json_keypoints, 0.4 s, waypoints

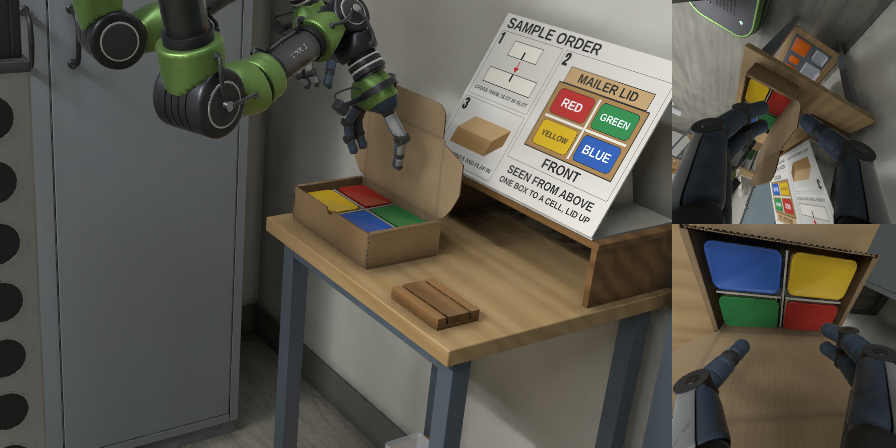R 535 -106 159, 22 10 -97, -22 97 5, 78, tips 0 -47 146, 12 48 147, -12 48 147. L 549 124 229, -3 -42 -91, 92 35 -20, 33, tips 0 26 145, 12 -25 147, -12 -25 146. Base. Camera -434 -1483 706, 50 78 -38, 85 -52 7
{"right": {"points": [509.3, -117.8, 275.8, 546.1, -153.7, 156.8, 524.7, -58.0, 161.8], "thumb": [0.0, -47.5, 145.5], "index": [11.5, 47.8, 146.9], "middle": [-11.5, 47.8, 146.9]}, "left": {"points": [553.5, 174.4, 338.2, 573.9, 133.4, 224.1, 524.9, 114.8, 234.5], "thumb": [0.0, 25.9, 145.4], "index": [11.5, -24.7, 146.5], "middle": [-11.5, -24.6, 146.4]}, "base": [0.0, 0.0, 0.000]}

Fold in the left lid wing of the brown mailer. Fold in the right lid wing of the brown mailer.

{"right": {"points": [526.9, -245.0, 314.9, 562.6, -239.8, 196.3, 526.4, -189.4, 204.1], "thumb": [0.0, -28.0, 145.5], "index": [11.5, 29.1, 146.9], "middle": [-11.5, 29.1, 146.9]}, "left": {"points": [594.7, 114.4, 327.5, 615.8, 73.5, 213.5, 566.4, 54.7, 223.8], "thumb": [0.0, 26.3, 145.4], "index": [11.5, -25.3, 146.5], "middle": [-11.5, -25.2, 146.4]}}
